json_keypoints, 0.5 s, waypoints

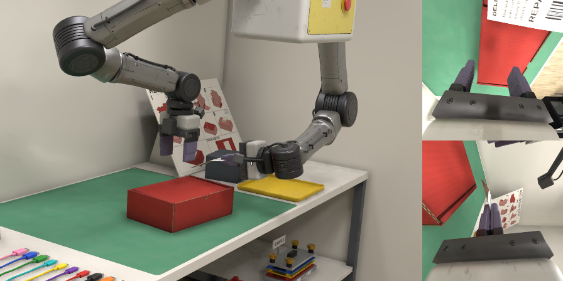R 180 -50 138, 99 -5 -15, 15 -1 99, 0. L 270 55 153, 0 0 -100, -99 12 0, 66. Camera -702 1506 546, 51 -84 -20, -85 -53 7
{"right": {"points": [61.5, -44.0, 155.9, 178.4, -50.1, 127.6, 181.5, -50.2, 147.6]}, "left": {"points": [270.2, 55.3, 273.5, 228.0, 60.1, 153.4, 313.0, 49.7, 153.6]}}

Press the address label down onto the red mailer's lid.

{"right": {"points": [60.0, 72.9, 143.1, 176.5, 58.9, 116.3, 179.3, 58.5, 136.1]}, "left": {"points": [270.8, 55.4, 273.2, 229.1, 60.0, 153.1, 313.1, 49.6, 153.4]}}
